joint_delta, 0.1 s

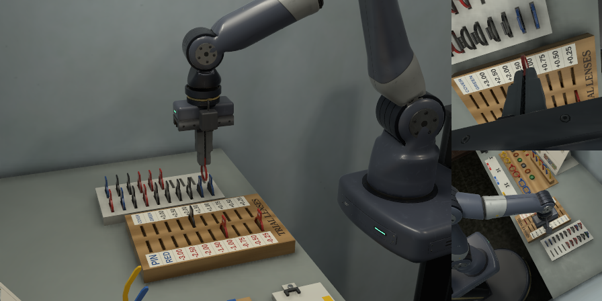R joints 12 29 86 0 64 -96, 494 -95 129, 0 0 -100, -99 10 -1, 2. Torso joints 456. Camera 872 857 609, -37 -83 -41, -91 41 0

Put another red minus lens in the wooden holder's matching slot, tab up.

R438470545503486560498
